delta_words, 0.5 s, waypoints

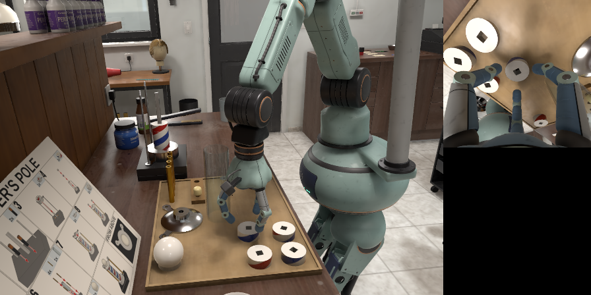R 46 435 640, 0 100 -1, -49 1 87, 60, tips 0 -38 147, 33 19 147, -33 19 147. Base. Camera 494, -1 39 92, 100 3 0

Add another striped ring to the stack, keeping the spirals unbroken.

R left 1 down 32 open 1t500499499i500500500m500500500 B501500500
